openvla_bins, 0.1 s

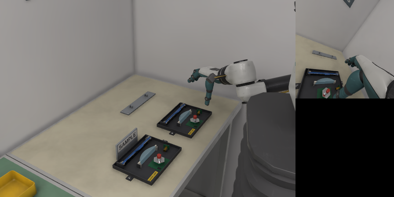R 192 -29 1139, -25 66 71, -43 -73 53, 96, tips 15 -12 123, 21 106 124, 4 106 125, -12 107 122, -28 104 103. Base. Camera 1477, -1 -88 -48

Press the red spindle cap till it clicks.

done
